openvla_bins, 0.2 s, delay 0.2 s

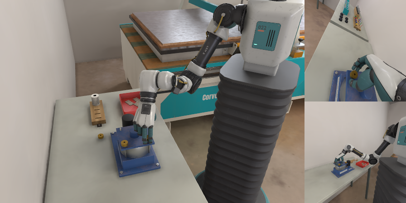R -12 138 933, -1 84 54, -17 53 -83, 29, tips 15 24 124, 24 68 125, 6 69 125, -10 40 66, -22 39 59. Base. Camera 754, -1 -85 -53

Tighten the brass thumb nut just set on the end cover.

128 128 128 127 67 89 52 128 130 128 128 126 128 128 126 128 128 128 128 128 128 128 128 128 128
